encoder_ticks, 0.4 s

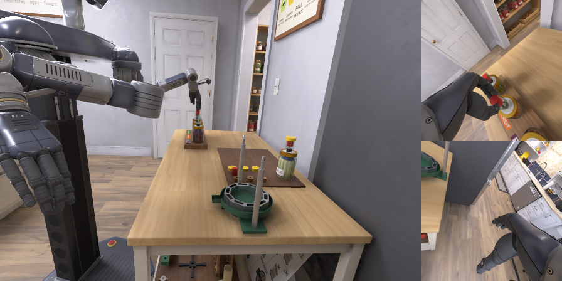R joints -11 78 84 131 -47 -107 -92, 321 -397 209, 0 0 -100, 96 -30 0, 96, tips 15 -12 123, 21 106 124, 4 106 125, -13 107 122, -28 104 102. L joints 100 73 -65 89 38 -100 71, 296 665 231, 9 -4 -100, 15 -99 5, 18, tips 15 -28 125, 24 -61 126, 7 -61 125, -10 -42 56, -22 -42 51. Torso joints 592. Base. Camera 661 -646 406, -19 94 -28, 98 21 5
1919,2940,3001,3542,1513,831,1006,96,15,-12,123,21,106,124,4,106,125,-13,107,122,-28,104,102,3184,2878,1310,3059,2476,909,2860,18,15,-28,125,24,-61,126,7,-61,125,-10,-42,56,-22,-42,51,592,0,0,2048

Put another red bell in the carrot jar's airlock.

1919,2940,3001,3542,1513,831,1006,96,15,-12,123,21,106,124,4,106,125,-13,107,122,-28,104,102,3187,2862,1300,3062,2463,920,2863,3,16,-41,121,22,-53,124,6,-56,123,-10,-42,56,-22,-42,51,592,0,0,2048
